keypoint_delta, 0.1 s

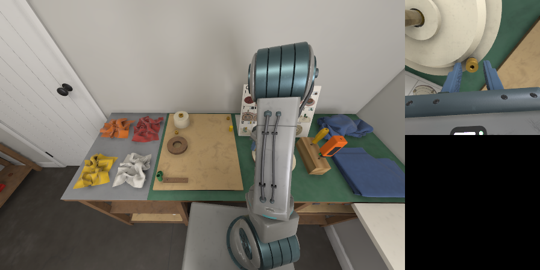R 276 626 447, 0 100 -1, -82 0 -57, 36. Base. Camera 716, 0 77 64, 100 0 0

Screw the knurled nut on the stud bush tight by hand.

R500500499485500509515500491 B500500500
